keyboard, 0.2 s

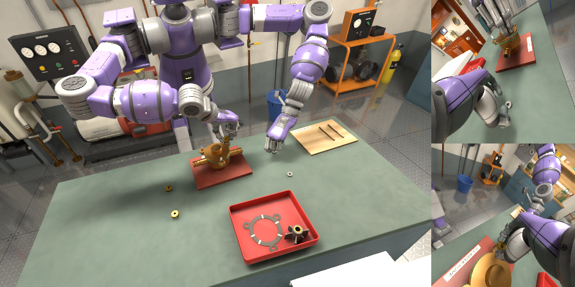R -20 492 586, 1 100 -1, 85 0 53, 17, tips 16 29 124, 24 62 125, 6 61 125, -10 43 55. L 155 583 603, 0 100 1, 69 0 72, 16, tips 17 -26 106, 17 -69 108, 6 -44 74, -10 -40 66. Base. Camera 607, -8 66 75, 99 12 0

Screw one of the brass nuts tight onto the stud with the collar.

R> s1 j1 z2 thumb 0 -5 1 index 1 3 0 middle 0 2 1 L> x1
